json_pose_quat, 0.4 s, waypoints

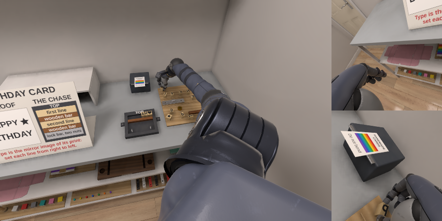R 478 -707 34, 0 0 -100, 92 -39 0, 11, tips 15 28 124, 16 63 125, 6 44 70, -10 40 61, -21 40 55. L 611 227 99, 0 0 -100, -100 0 0, 96, tips 15 12 123, 21 -106 124, 4 -106 125, -13 -107 122, -28 -104 102. Base. Head -60 48. Camera 89 -68 654, 33 -58 -75, -87 -50 0
{"right": {"position": [0.478, -0.707, 0.034], "rotation": [0.001, -0.833, -0.553, -0.001], "gripper": 0.011, "thumb": [0.015, 0.028, 0.124], "index": [0.016, 0.063, 0.125], "middle": [0.006, 0.044, 0.070], "ring": [-0.010, 0.040, 0.061], "little": [-0.021, 0.040, 0.055]}, "left": {"position": [0.611, 0.227, 0.099], "rotation": [0.000, 0.707, -0.707, 0.000], "gripper": 0.096, "thumb": [0.015, 0.012, 0.123], "index": [0.021, -0.106, 0.124], "middle": [0.004, -0.106, 0.125], "ring": [-0.013, -0.107, 0.122], "little": [-0.028, -0.104, 0.102]}, "base": [0.000, 0.000, 0.000], "head": [-1.053, 0.842]}

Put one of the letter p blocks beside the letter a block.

{"right": {"position": [0.478, -0.707, 0.041], "rotation": [-0.001, -0.833, -0.553, -0.001], "gripper": 0.000, "thumb": [0.016, 0.038, 0.122], "index": [0.017, 0.053, 0.122], "middle": [0.006, 0.044, 0.065], "ring": [-0.010, 0.041, 0.058], "little": [-0.021, 0.041, 0.052]}, "left": {"position": [0.611, 0.228, 0.099]}, "head": [-1.051, 0.842]}
